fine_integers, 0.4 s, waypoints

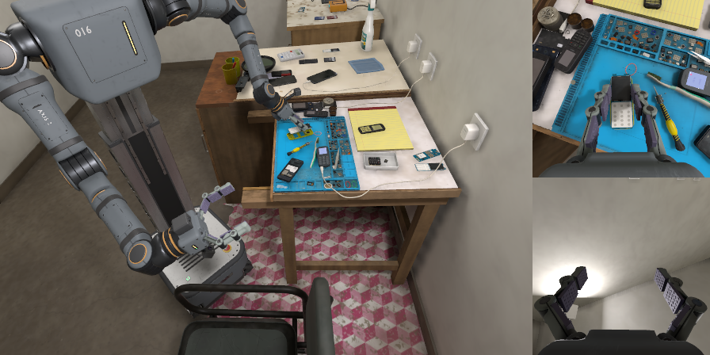R 616 -1 323, 35 89 29, -93 36 0, 106. L 253 560 57, 27 56 -78, 90 -44 0, 34. Camera 1001 -206 817, -57 42 -70, 66 74 -10
61591,-137,32326,-7617,11162,10216,10594,25337,55977,5684,-22654,-14144,-7976,3430

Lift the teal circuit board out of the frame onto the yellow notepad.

61602,-127,32291,-7606,11162,10214,10594,37313,62663,8526,-23781,-12740,-8406,3176
